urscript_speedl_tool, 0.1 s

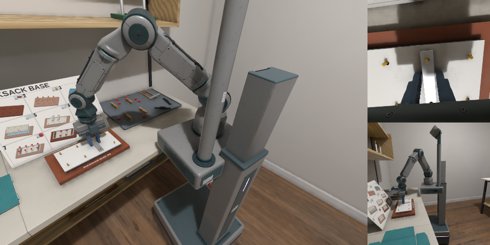R -370 545 593, -1 100 0, 67 0 74, 24. Base. Camera 593, 5 56 83, 100 -8 0

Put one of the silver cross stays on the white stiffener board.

speedl(in_tool([0.000, 0.000, 0.000, 0.00, 0.00, 0.00]), a=5)
rq_move(184)
set_base([0.000, 0.000, 0.00])
